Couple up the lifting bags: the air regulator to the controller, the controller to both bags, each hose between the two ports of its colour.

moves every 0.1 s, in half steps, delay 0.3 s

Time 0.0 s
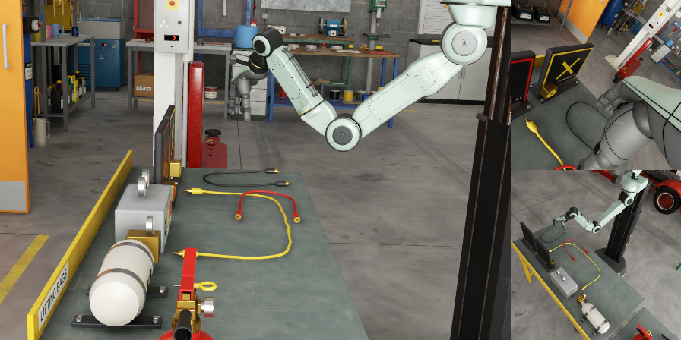C515 R489589772495600498464500593115t519487648i527625649m505626650r484626645e565593733

hold
Rm500498500
Ri497500500m500477498r500488501
Ri495500500m501448482r500451492
Ri493500499m502437455r502431465
Rm502456451r503443438
Rm502482467r504475447
Rm501496487
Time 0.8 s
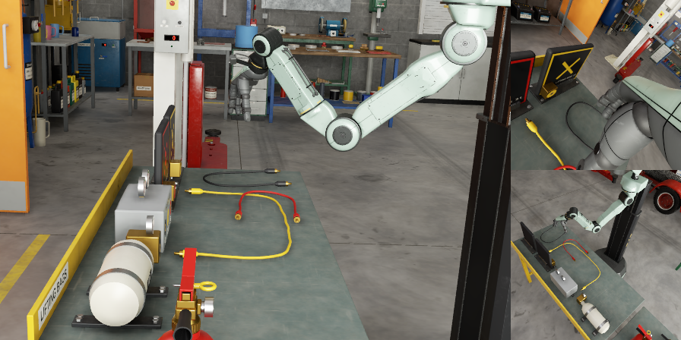C515 R489589772495600498464500593097t519487648i523624649m506583638r483589642e565593733

Rm500499492r500500492
Ri500501500m500500494
R498516508500504502500t500503501i500497500
R496542518499510506500t500507501i500493500
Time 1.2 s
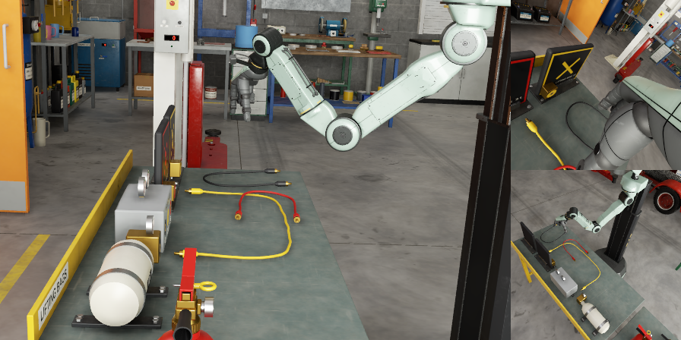C515 R489589772495600498464500593081t520487647i520621650m508553595r487548581e565593733

R496568530496518509500t500510501i500491500
R496586538497528516500t500510500i500491500
R496596542498536520500t500510500i500491500
R494598542498538522500t500510500i500490498
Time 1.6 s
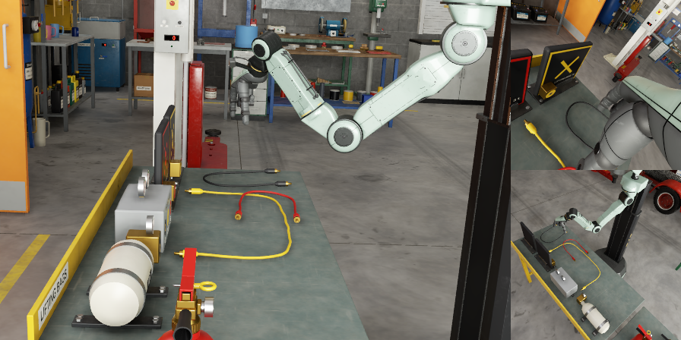C515 R488597776491600497472500596069t520494649i520613650m508553590r487548580e569597734

R494598542500538522500t500510500i500489492
R494598540501538523500t500510495i501490487
R494594538501536523500t500511488i502491484
R495588534504534521500t501509484i502492489
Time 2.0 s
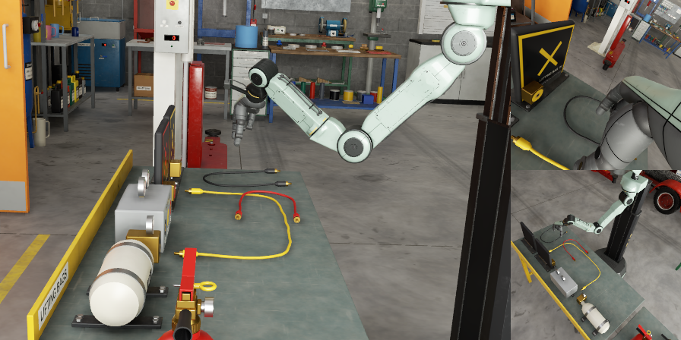C515 R486616784477597499496500600052t520506649i520601649m508553590r487548580e578604735

R496576530505528517500t502507486i502492495
R495562524505522513500t501506491i500497498
R496544518504516509500t501505496i500497499
R498532512503512507500i500498500
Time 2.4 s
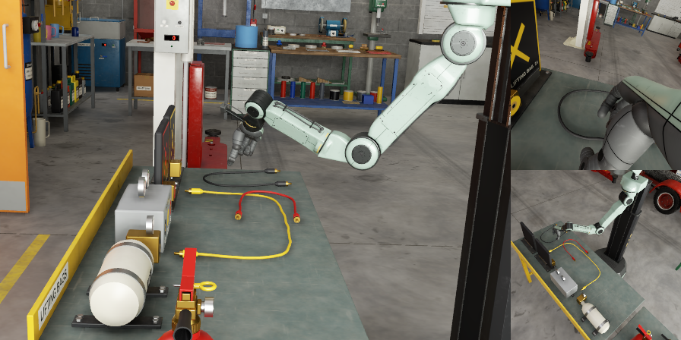C515 R484636792463593508522500598032t521520635i522588631m508553590r487548580e582607734

R498520508t500502500
R499508504t500502500
Rt500501500i500499500
R500500500500502500500t501504499i501496499m500500498r500500498
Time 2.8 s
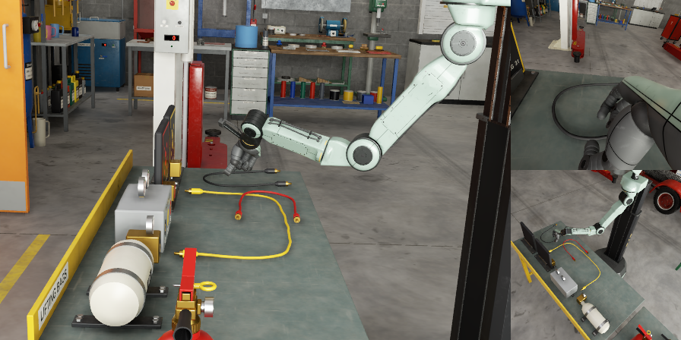C515 R483646796459590514533500594024t522525629i523584630m508553590r487548580e582607734

Rt500502500i500501500m500499500r499500500
Rt500499500i500500501m500500501r500500501
R491502502500504500500t500502500i500497500m500500501r500500501
R478506508500510500500t500504500i501495500
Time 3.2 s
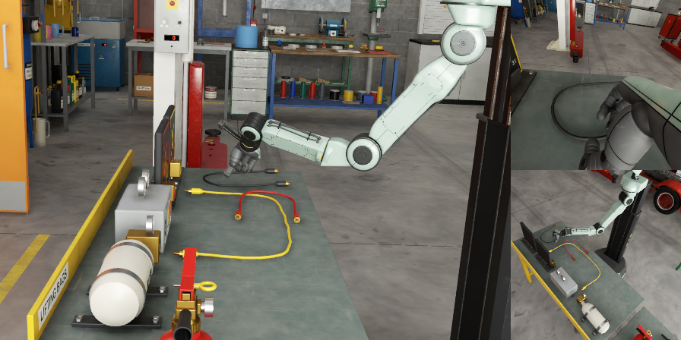C515 R483646797459590515534500594019t522529628i523581630m508553589r487548579e582607734

R467514512500514500500
R460522514500516500500t500504500i500498500
R463524513500516500500
R469526510500512500500t500503500
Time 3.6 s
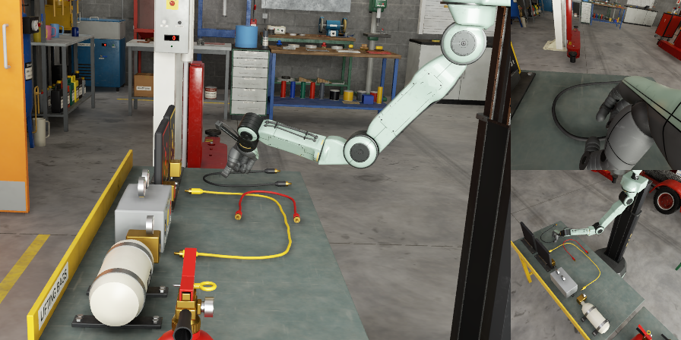C515 R479648798460590517540500592015t522532629i524578631m508552590r487548580e576602735

R480526506500508500500t500501499i501496499m500500499r500500499
R489524504500504500500t500499500i500499500m500501500r500500499
R496520501t499500500i500501500m500500501r500501500
R500520500t500500501m500500501r500500501
